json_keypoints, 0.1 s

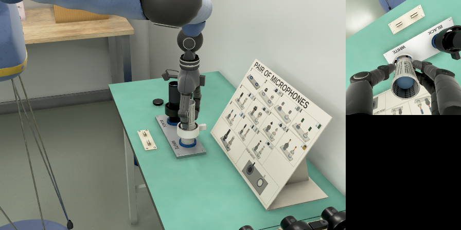R 623 -325 910, -1 0 -100, 60 80 0, 43, tips 0 -34 177, 15 32 178, -15 32 178. Base. Camera 138 -1417 1576, 32 82 -48, 93 -37 0
{"arm": {"points": [623.9, -325.1, 1030.1, 604.0, -349.8, 910.1, 642.2, -299.3, 910.1], "thumb": [0.0, -33.7, 177.0], "index": [15.2, 32.0, 178.3], "middle": [-15.2, 32.3, 178.2]}, "base": [0.0, 0.0, 0.000]}

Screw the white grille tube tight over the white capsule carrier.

{"arm": {"points": [623.3, -325.0, 1029.9, 615.3, -355.6, 909.9, 630.2, -293.9, 910.0], "thumb": [0.0, -34.1, 177.0], "index": [15.2, 31.7, 178.3], "middle": [-15.2, 32.5, 178.2]}}
